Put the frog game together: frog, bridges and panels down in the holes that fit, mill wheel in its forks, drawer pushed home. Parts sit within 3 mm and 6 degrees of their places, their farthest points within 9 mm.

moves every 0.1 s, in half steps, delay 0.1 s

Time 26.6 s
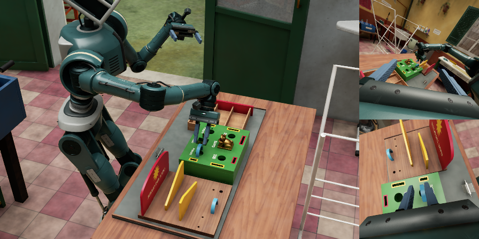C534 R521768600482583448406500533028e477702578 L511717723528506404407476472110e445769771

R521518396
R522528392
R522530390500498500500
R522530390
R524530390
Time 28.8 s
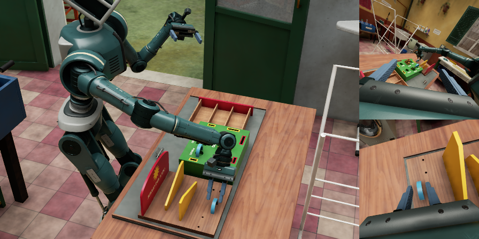C534 R533791544482584448405500532033e473717574 L511717723528506404407476472110e445769771

R500522500
R500512502
hold
R500500500
R500498498500498500487
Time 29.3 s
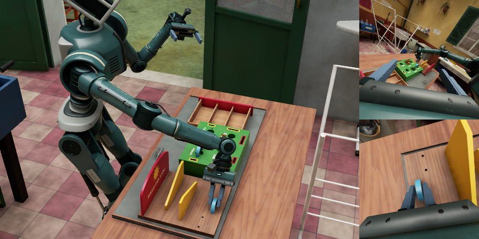C534 R533795544482584448405500532020e474719575 L511717723528506404407476472110e445769771

hold
R500500500
hold
hold
hold
R500494500
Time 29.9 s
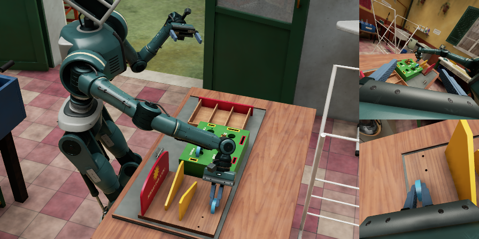C534 R533795544483584448405500531012e473719575 L511717723528506404407476472110e445769771

R500486500
R500472502
R501462506
R500454522
R500448541
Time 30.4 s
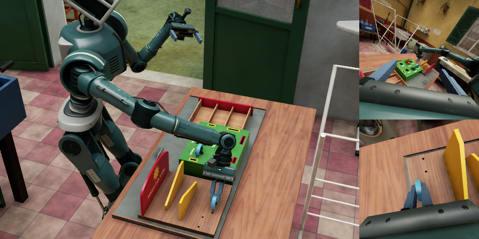C534 R533787546483584448405500531012e472714572 L511717723528506404407476472110e445769771

R500448565e502460498
R500450586
R499452600500502502500
R500452604
R500456606
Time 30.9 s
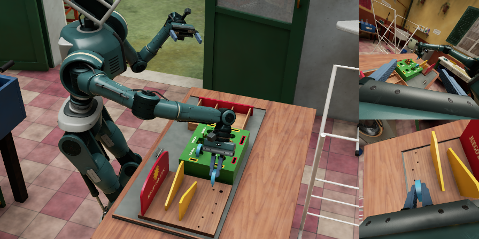C534 R533774568482584448405499532012e474705574 L511717723528506404407476472110e446769771

R500458606
R500460608
R500462608
R501468610500502500500
R501472610e531478565
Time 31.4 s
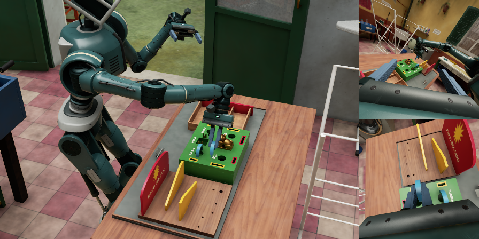C534 R533763597482583448405500532012e481701585 L511717723528506404407476472110e446769771

R501484610e528474572
R501498610e528478582
R501514610e524496585
R501526610
R499534602
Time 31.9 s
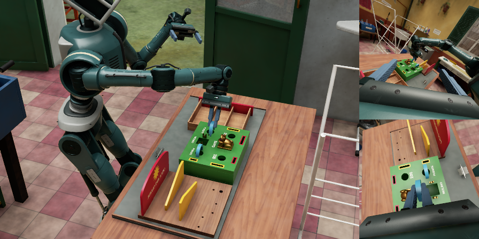C534 R533764626482583448406500533012e488699607 L511717723528506404407476472110e445769771

R499538592
R499540571
R499540547
R500532522
R501522506
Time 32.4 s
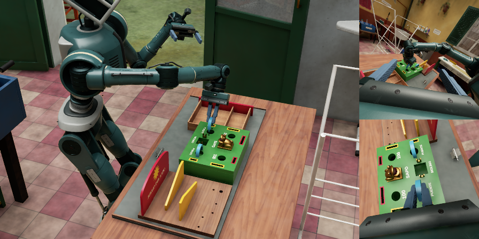C534 R533774642482583448406500533012e490707622 L511717723528506404407476472110e445769771

R500512500
R500504500
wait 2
R500500500
R500504498500502500500
R500508498
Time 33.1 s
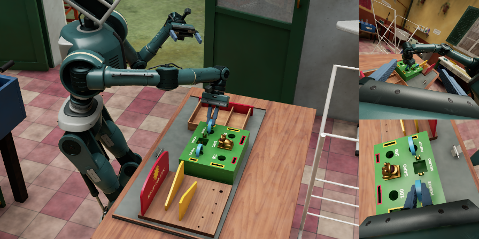C534 R533775642482583448406500533012e490708622 L511717723528506404407476472110e445769771

R500510498
R500512500
R500512500
R500512500
R500514500
